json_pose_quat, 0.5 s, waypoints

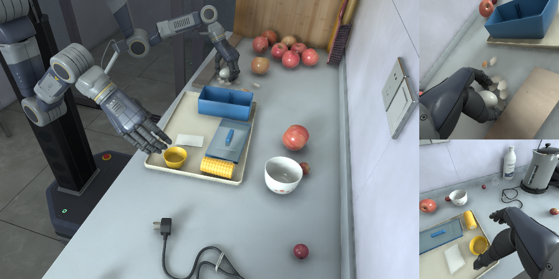R 469 -249 149, 39 48 -79, 72 -70 -7, 96, tips 15 -12 123, 21 106 124, 4 106 125, -13 107 122, -28 104 102. L 522 297 17, 0 0 -100, -88 47 0, 56, tips 15 -12 124, 23 -82 125, 6 -83 125, -10 -40 64, -22 -40 57. Base. Camera 743 -772 624, -19 73 -66, 96 27 3
{"right": {"position": [0.469, -0.249, 0.149], "rotation": [0.155, -0.875, -0.358, -0.285], "gripper": 0.096, "thumb": [0.015, -0.012, 0.123], "index": [0.021, 0.106, 0.124], "middle": [0.004, 0.106, 0.125], "ring": [-0.013, 0.107, 0.122], "little": [-0.028, 0.104, 0.102]}, "left": {"position": [0.522, 0.297, 0.017], "rotation": [0.000, 0.513, -0.858, -0.001], "gripper": 0.056, "thumb": [0.015, -0.012, 0.124], "index": [0.023, -0.082, 0.125], "middle": [0.006, -0.083, 0.125], "ring": [-0.010, -0.040, 0.064], "little": [-0.022, -0.040, 0.057]}, "base": [0.000, 0.000, 0.000]}

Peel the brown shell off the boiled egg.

{"right": {"rotation": [0.155, -0.875, -0.358, -0.286]}, "left": {"position": [0.522, 0.297, 0.065], "ring": [-0.010, -0.040, 0.066], "little": [-0.021, -0.039, 0.060]}}
